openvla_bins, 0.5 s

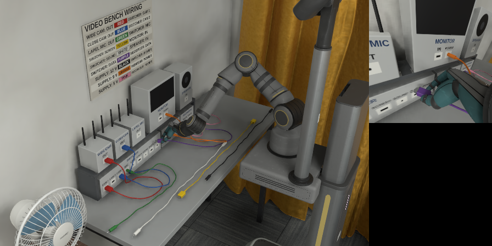R -93 73 1932, -64 68 35, -9 -51 85, 4, tips 14 28 104, 14 51 105, 6 38 52. Base. Camera 1174, 0 -85 -52

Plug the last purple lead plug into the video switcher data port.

132 143 131 129 188 164 0 127 121 131 126 135 132 128 128 128 128 128 128
